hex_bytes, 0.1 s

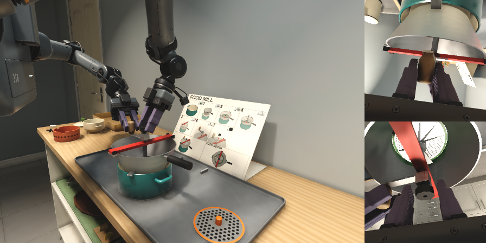R -109 174 612, -39 87 -30, 60 0 -80, 40. L -167 186 659, 43 53 -73, 86 0 51, 27. Base. Camera 381, 1 24 97, 100 -2 0

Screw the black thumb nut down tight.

7F87F880D7998EA6FB935800800800800800800B78800800800
